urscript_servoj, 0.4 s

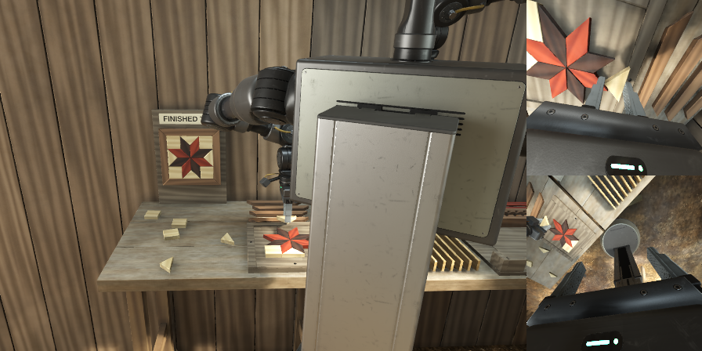R joints 131 0 -88 121 -68 36 -142, 317 13 453, 0 0 -100, 0 -100 0, 110. L joints 65 56 -91 108 -73 -20 81, 411 372 68, -1 0 -100, 86 52 -1, 33. Torso joints 862. Base. Camera -673 -91 654, 83 43 -35, 46 -89 2
servoj([2.2851, 0.0061, -1.5306, 2.1050, -1.1876, 0.6211, -2.4735]) # right
rq_move(0) # right
servoj([1.1268, 0.9710, -1.5935, 1.8919, -1.2714, -0.3510, 1.4134]) # left
rq_move(178) # left
set_torso([0.862])
set_base([0.000, 0.000, 0.0000])

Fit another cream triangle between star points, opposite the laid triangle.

servoj([1.0807, 0.9555, -1.6011, 1.8442, -1.2172, -0.3852, 1.3677]) # left
rq_move(253) # left
set_base([0.000, 0.000, -0.0002])
